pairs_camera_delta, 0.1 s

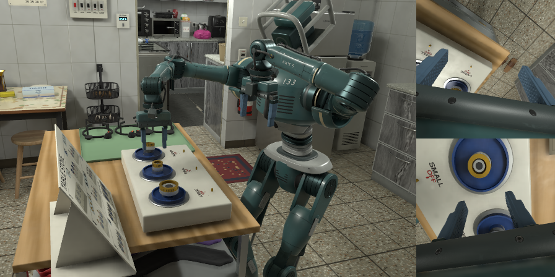R -187 25 1281, -1 96 27, -94 9 -32, 59. L 152 -66 1152, -4 93 35, 62 30 -73, 110. Base. Camera 632, 4 -94 -35

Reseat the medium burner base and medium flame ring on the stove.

R: position x=-17 y=-28 z=+45 rotation rx=-4.6 ry=+0.5 rz=-1.8 grip=+4 | L: position x=+0 y=+0 z=+0 | base forward=+0 left=+0 turn_left=+0.0
